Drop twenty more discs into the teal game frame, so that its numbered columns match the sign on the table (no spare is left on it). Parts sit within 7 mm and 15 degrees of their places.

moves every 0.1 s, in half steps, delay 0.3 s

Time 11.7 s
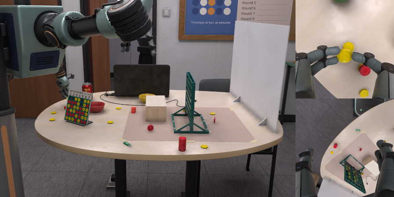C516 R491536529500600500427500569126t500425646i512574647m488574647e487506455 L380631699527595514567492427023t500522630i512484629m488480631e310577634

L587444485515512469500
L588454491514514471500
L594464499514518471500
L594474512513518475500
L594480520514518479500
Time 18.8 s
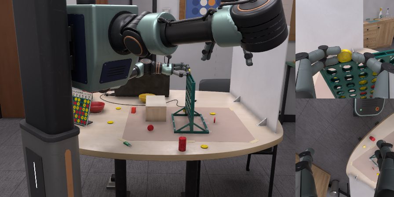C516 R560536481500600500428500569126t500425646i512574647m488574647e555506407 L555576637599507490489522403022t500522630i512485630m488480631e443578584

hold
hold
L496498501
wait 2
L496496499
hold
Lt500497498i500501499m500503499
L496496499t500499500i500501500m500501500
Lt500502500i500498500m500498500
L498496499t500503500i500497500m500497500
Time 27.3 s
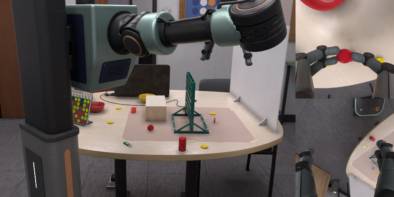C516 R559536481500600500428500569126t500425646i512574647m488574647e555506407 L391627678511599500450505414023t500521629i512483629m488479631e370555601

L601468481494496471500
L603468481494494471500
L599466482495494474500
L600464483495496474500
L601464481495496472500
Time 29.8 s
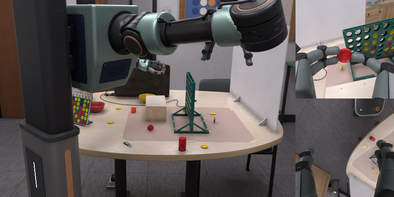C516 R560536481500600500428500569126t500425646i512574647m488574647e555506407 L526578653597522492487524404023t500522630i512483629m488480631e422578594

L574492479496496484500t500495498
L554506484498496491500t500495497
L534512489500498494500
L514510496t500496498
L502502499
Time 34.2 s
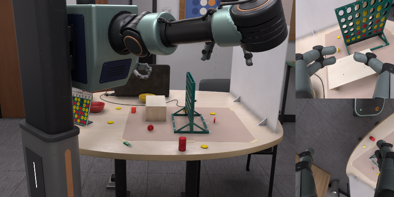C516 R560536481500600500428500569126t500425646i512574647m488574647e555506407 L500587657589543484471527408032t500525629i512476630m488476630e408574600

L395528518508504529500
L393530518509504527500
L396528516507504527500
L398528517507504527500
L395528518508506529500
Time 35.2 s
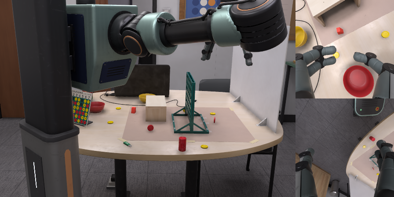C516 R560536481500600500428500569126t500425646i512574647m488574647e555506407 L444604668555583488452520415032t500525629i512476630m488476630e379560603

L396528516508504529500
L393526518509504527500
L396526516507506527500
L396526514507506527500
L399528513507504527500
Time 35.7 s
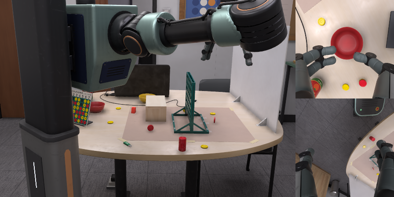C516 R560536481500600500428500569126t500425646i512574647m488574647e555506407 L416613673532595493444513418032t500525629i512476630m488476630e371554602

L399530511507504527500
L410534508506504524500
L428536505503504519500
L452536501503502513500
L475532499502502507500
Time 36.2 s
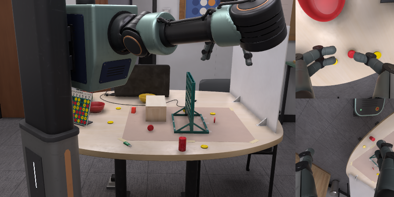C516 R560536481500600500428500569126t500425646i512574647m488574647e555506407 L389621677508600498438504422032t500525629i512476630m488476630e367551601

L490518497
hold
L500498500
hold
L501498498
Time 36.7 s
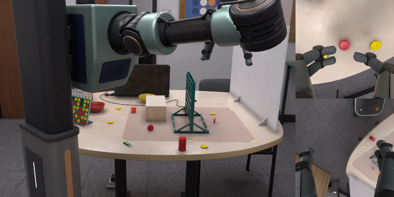C516 R560536481500600500428500569126t500425646i512574647m488574647e555506407 L379629678500600499436500423032t500525629i512476630m488476630e369554601

hold
hold
L501498496
L503498497
hold
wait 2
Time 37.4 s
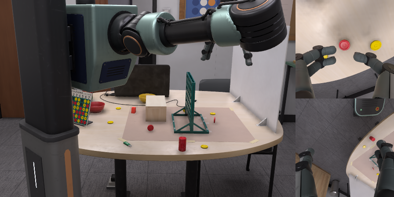C516 R560536481500600500428500569126t500425646i512574647m488574647e555506407 L379629678500600500436500423032t500525629i512476630m488476630e369554601

L501524498
L500552500
L500558500
L498546499
L499532498
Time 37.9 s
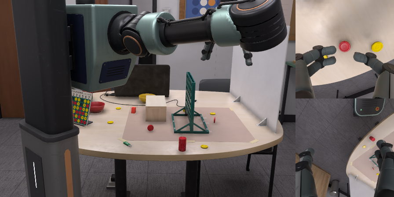C516 R560536481500600500428500569126t500425646i512574647m488574647e555506407 L380632678500600500436500423032t500525629i512476630m488476630e370555601

L501520498
hold
L499502498
hold
hold
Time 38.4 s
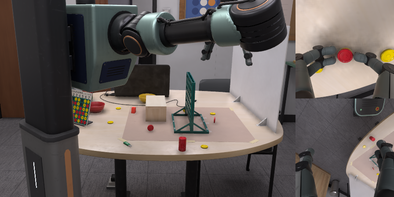C516 R560536481500600500428500569126t500425646i512574647m488574647e555506407 L380642678500600499436500423032t500525629i512476630m488476630e377560602

Lt500496500i500504500m500504500
Lt500495500i500505500m500505500
L500496500i500505500
Lt500501500i500499500m500500501
Lt500500499i500500499m500501499
Lt500499498i500501499m500502498
L499496498t500498499
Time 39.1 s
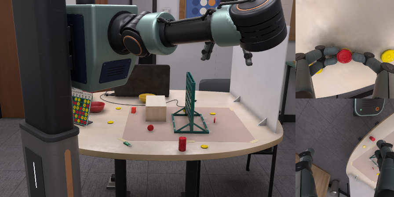C516 R560536481500600500428500569126t500425646i512574647m488574647e555506407 L380642678500600500436500423025t500522630i512481630m488479631e378560602

L498488499502498501500t500497499i500502499m500503499
L500474500502498499500i500502500
L512456501501498496500t500498500
L529444500498496491500m500503500
L555440495499494483500
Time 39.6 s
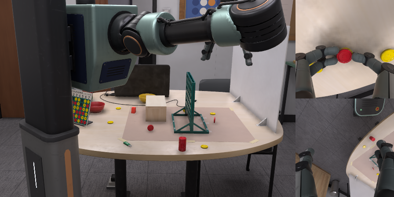C516 R560536481500600500428500569126t500425646i512574647m488574647e555506407 L380641678500600500437500423024t500522629i512481630m488479630e377560602

L580440489496494476500
L594448483495494474500t500497499i500501500
L599456482493492473500m500503499
L600460478493494473500t500496499i500502500m500504499
L600462478494494471500t500496498i500503499
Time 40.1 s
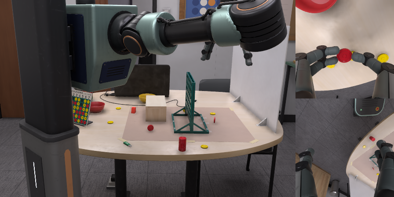C516 R560536481500600500428500569126t500425646i512574647m488574647e555506407 L391628678511599499440506420023t500522629i512483630m488480631e371555601

L600464476492494471500t500495498
L602464477492494471500t500495497m500505498
L600464476493494473500
L602462477494494471500t500494497i500504498m500506498
L600462476494496471500
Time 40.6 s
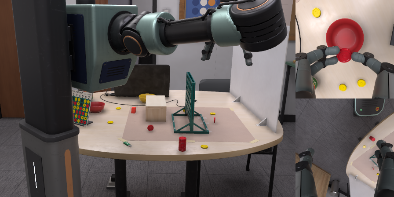C516 R560536481500600500428500569126t500425646i512574647m488574647e555506407 L418618673534594495448515416023t500521630i512483630m488480631e371556601

L598462478493496473500
L600460476493496473500
L600460476494496471500
L598462476495494474500
L598462476495494474500
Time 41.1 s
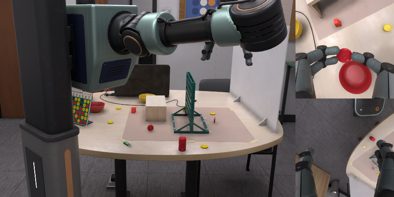C516 R560536481500600500428500569126t500425646i512574647m488574647e555506407 L445608667556582491456521413023t500521630i512483630m488480631e376561601

L596462475495496474500
L599462474493496473500
L599462472493496473500
L597462473495496474500
L599460474495496474500
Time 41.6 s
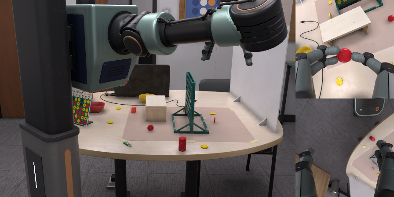C516 R560536481500600500428500569126t500425646i512574647m488574647e555506407 L472598661574566490465525410023t500521630i512483630m488480631e386568600

L597462473495496474500
L599460472495494474500
L599460472495494474500
L597458473495494474500
L597460471494494471500
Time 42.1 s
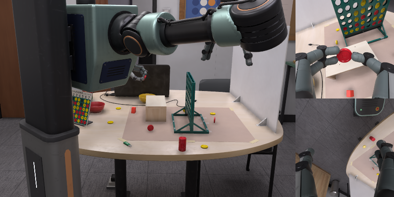C516 R560536481500600500428500569126t500425646i512574647m488574647e555506407 L499588654588546490475527407023t500521630i512483630m488480631e401576597

L595460471493494473500
L595462471493496473500
L598464467493494473500
L597470467492494475500
L588480469493496479500
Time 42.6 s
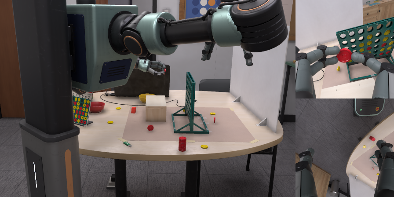C516 R560536481500600500428500569126t500425646i512574647m488574647e555506407 L525578647597523492486526404023t500521630i512483630m488480631e420581590

L576490474494496484500
L553504482496496491500
L533512486
L514510494501500498500
hold
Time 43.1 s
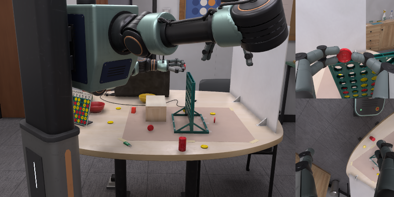C516 R560536481500600500428500569126t500425646i512574647m488574647e555506407 L550571639600503495495522403023t500521630i512483630m488480631e439581583

hold
hold
hold
hold
L494500500
hold
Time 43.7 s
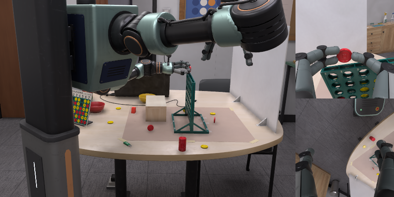C516 R560536481500600500428500569126t500425646i512574647m488574647e555506407 L555573637600501496496522402023t500521630i512483630m488480631e443580581

hold
hold
L498504499499506498500
L496508499499512496500
L496508501
L496508501501504498500
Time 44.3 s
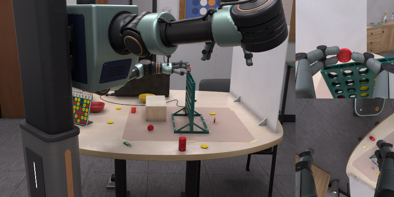C516 R560536481500600500428500569126t500425646i512574647m488574647e555506407 L555573637600501496496522402023t500521630i512483630m488480631e442580581

L496508499
L496504499
hold
L498500499
hold
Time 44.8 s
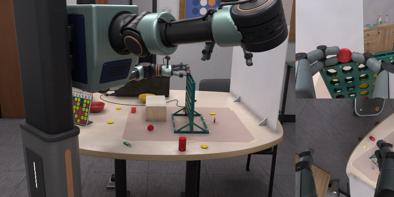C516 R560536481500600500428500569126t500425646i512574647m488574647e555506407 L555576637600499490491521403023t500521630i512483630m488480631e443578584

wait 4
L498496499
hold
hold
hold
L496496499t500497498i500502499m500503499
L496494499t500499500i500501500m500501500
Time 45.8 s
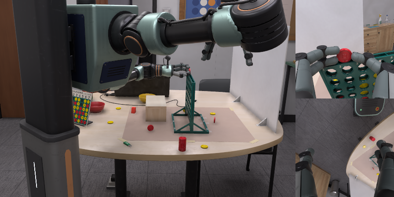C516 R560536481500600500428500569126t500425646i512574647m488574647e555506407 L555576637600499490491522403023t500521630i512483630m488480631e443578584

Lt500502500i500498500m500498500
L496496501t500503500i500497500m500497500
L487490501t500505500i500495500m500495500
L476484504t500503500i500495500m500497500
L456486510503502505500
L435490517506502508500
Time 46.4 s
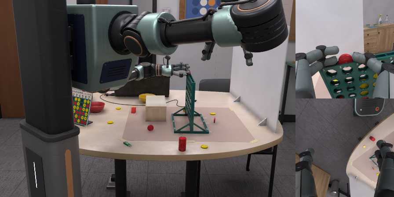C516 R560536481500600500428500569126t500425646i512574647m488574647e555506407 L554575637600499490491522403027t500523630i512481630m488478631e443578584

L414502524508504515500
L399514528509508519500i500499500
L392522530510508524500
L392528528511508526500
L395532525511508526500
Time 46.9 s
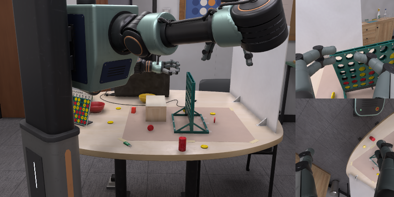C516 R560536481500600500428500569126t500425646i512574647m488574647e555506407 L539575641599508488487525404033t500526630i512477630m488476631e433581586

L395534525511508528500m500501499
L394534524511508528500
L394532524511508528500
L394532524509508527500t500499500
L394532524509506527500
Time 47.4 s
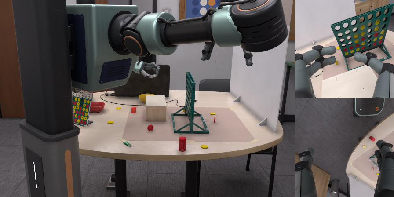C516 R560536481500600500428500569126t500425646i512574647m488574647e555506407 L511583648593532484474530408033t500526630i512476630m488476631e412579594

L398530523509506527500
L394530522510506530500
L394528524510506530500
L396528523509506527500
L395530525509506527500
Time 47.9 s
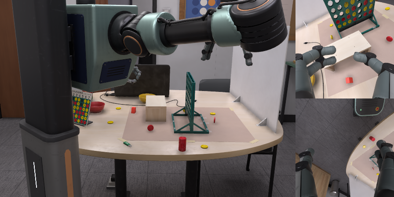C516 R560536481500600500428500569126t500425646i512574647m488574647e555506407 L483593655581556482461529413032t500525630i512476630m488476630e394572599

L396530523509506527500
L396528523511506528500
L394530522511506528500
L396530523509506527500
L396530523509506527500
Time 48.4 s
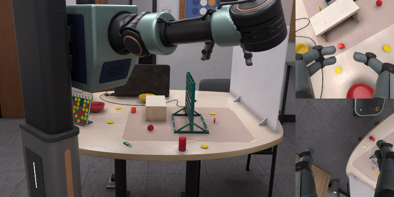C516 R560536481500600500428500569126t500425646i512574647m488574647e555506407 L455601662563576484449525418032t500525630i512476630m488476630e381563601

L398530523511506528500
L394530524510506530500
L396528523509506527500
L397528521509506527500
L394528522511506528500
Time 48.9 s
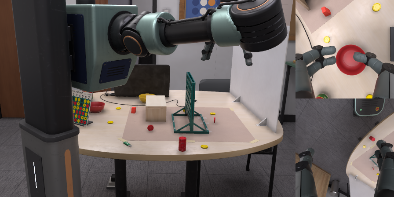C516 R560536481500600500428500569126t500425646i512574647m488574647e555506407 L427610669542590489439519423032t500525630i512476630m488476630e372556602

L394528522511506528500
L395530520509506527500
L398532517509506527500
L411536512508506525500
L425538508507506521500
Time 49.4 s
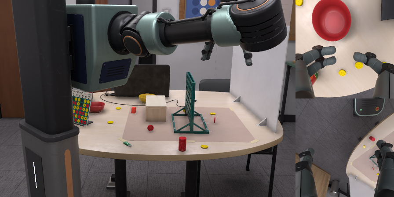C516 R560536481500600500428500569126t500425646i512574647m488574647e555506407 L399618675518598496432509428032t500525630i512476630m488476630e368552602

L453536503504504514500
L473532499502502509500
L490518499
hold
hold
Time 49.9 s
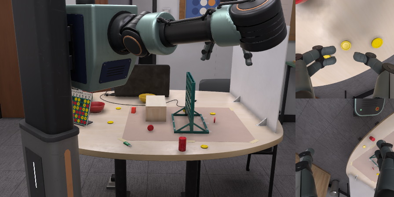C516 R560536481500600500428500569126t500425646i512574647m488574647e555506407 L380628678501600500427501431032t500525630i512476630m488476630e368553601

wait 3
L501498498
hold
hold
L500526500500502500500
L500554500
L502560501
L500548500
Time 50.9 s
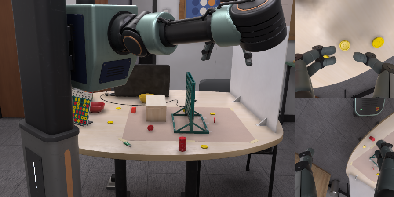C516 R560536481500600500428500569126t500425646i512574647m488574647e555506407 L379630678500600500427500431032t500525630i512476630m488476630e369555601

L501534498
L499520498
L499508498500500500500
hold
hold
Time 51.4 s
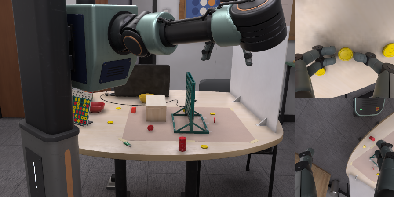C516 R560536481500600500428500569126t500425646i512574647m488574647e555506407 L380643678500600500427500432032t500525630i512476630m488476630e378561602

hold
Lt500496500i500505500m500505500
L500500500
Lt500496500
Lt500501500m500500501
Lt500500499m500501500
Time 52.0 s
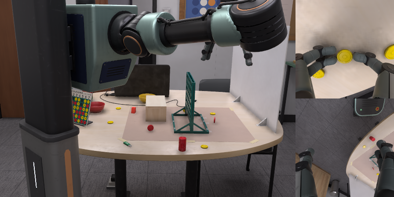C516 R560536481500600500428500569126t500425646i512574647m488574647e555506407 L379644678500600500427500432028t500523630i512478630m488478630e380561603

Lt500498498i500501499m500502499
L498494499
L498484499501500498500t500497499i500502499m500503499
L504466501501498496500
L518448501502496492500t500497499m500504499
L541438495499496487500t500498500
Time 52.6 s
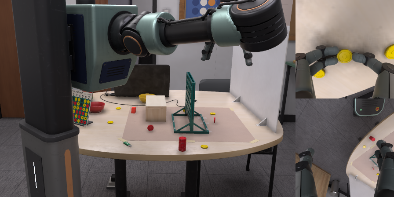C516 R560536481500600500428500569126t500425646i512574647m488574647e555506407 L380643679500600500427500432025t500522629i512482629m488480630e380561603

L567438490495496480500i500500501
L585442485494494476500t500497499i500501500
L595450481493492473500
L598456478491492473500t500496498
L600458478489494472500t500495498i500502500m500504499
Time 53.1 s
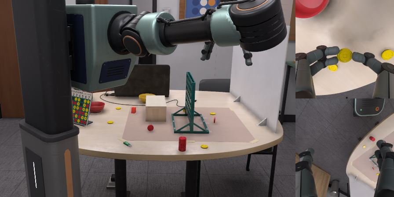C516 R559536481500600500428500569126t500425646i512574647m488574647e555506407 L391630678511599499430507429024t500522630i512482630m488481630e372557601

L600460478491494473500i500502499
L600462476492494471500m500505498
L598464476491492473500t500494498i500504499m500506498
L598462478491492473500
L600462478491492473500
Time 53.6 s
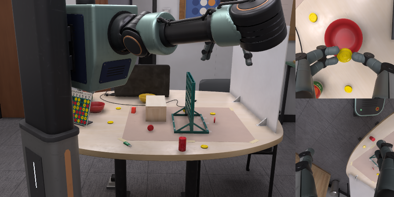C516 R560536481500600500428500569126t500425646i512574647m488574647e555506407 L418619672535593493437518424023t500522630i512482630m488480631e372556601

L600462478491494473500
L600462476491494473500
L598462478491492474500
L598462478492492475500
L600462476493492473500
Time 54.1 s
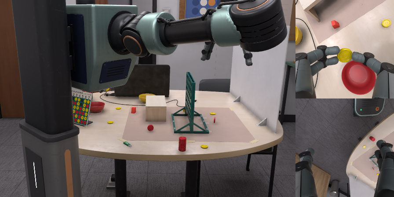C516 R560536481500600500428500569126t500425646i512574647m488574647e555506407 L445609666557581489448525418023t500522630i512483630m488481631e376561601

L599462474493494473500
L599464474492494475500
L601462472491494474500
L599464474492494475500
L599462474493494473500
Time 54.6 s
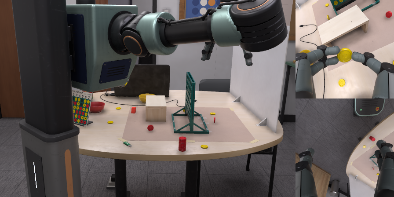C516 R560536481500600500428500569126t500425646i512574647m488574647e555506407 L472599660575565487460529413023t500522630i512483630m488481631e385567600

L599462472493494473500
L595460473492494475500
L595460473492494475500
L599458472493492473500
L599458472491492473500
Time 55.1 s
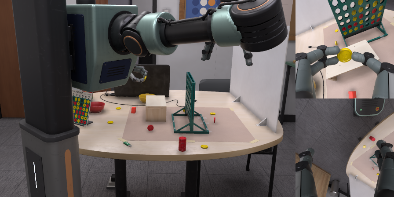C516 R560536481500600500428500569126t500425646i512574647m488574647e555506407 L499589653588546488471531409023t500522630i512483630m488481631e400575597

L600458470491492473500
L595460471491492473500
L598460469491492473500
L598462469491492474500
L594472468491494479500
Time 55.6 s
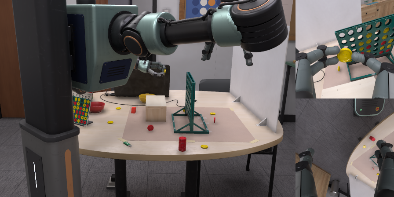C516 R560536481500600500428500569126t500425646i512574647m488574647e555506407 L525579646597523491484528405023t500522630i512483630m488481631e418581591

L585484470493494481500
L565496477496496486500
L544510483496498493500
L523512492499498498500
hold
